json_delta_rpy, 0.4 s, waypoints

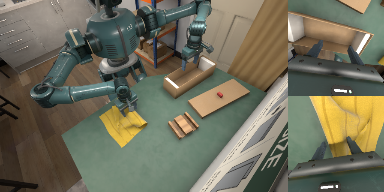R 388 -119 43, 1 0 -100, 18 -98 0, 67. L 368 290 161, 0 0 -100, 10 -99 0, 80. Base. Camera 812 -191 700, -57 23 -79, 48 88 -9

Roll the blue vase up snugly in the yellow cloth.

{"right": {"position": {"x": 0.0, "y": 0.0, "z": 0.4}, "grip": 0.55}, "left": {"position": {"x": 0.1, "y": 0.0, "z": 0.0}}, "base": {"forward": -0.2, "left": -0.3, "turn_left": 0.0}}
